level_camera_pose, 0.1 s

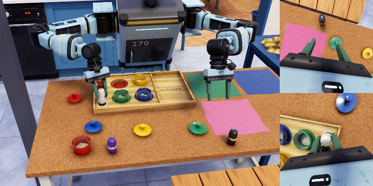R -181 754 1089, 19 93 -32, -86 0 -51, 35. L 333 674 952, 6 90 -42, -99 0 -15, 69. Base. Camera 838, 0 57 82, 100 0 0
R455689522519593468414500449035 L583669488506590458401500485069 B500500500

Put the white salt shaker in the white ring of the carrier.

R455690522519593468414500449029
